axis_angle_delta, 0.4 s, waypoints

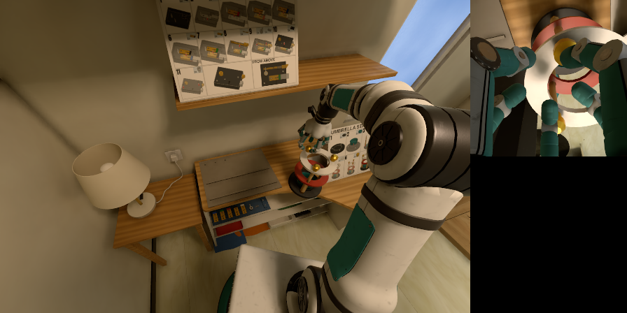R 618 -15 276, 10 0 -100, -61 -79 -6, 47, tips 0 -32 147, 30 -10 147, 19 25 147, -17 26 146, -30 -9 146. Camera 20 202 817, 64 13 -75, 20 -98 0

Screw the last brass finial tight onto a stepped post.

position: -8.0 5.9 1.9; rotation: 0.02 -0.88 0.48 15.6; gripper: 8.2; thumb: 0.0 -1.8 0.0; index: 1.9 -0.5 0.0; middle: 1.0 1.6 0.0; ring: -1.2 1.5 0.1; little: -1.7 -0.6 0.0
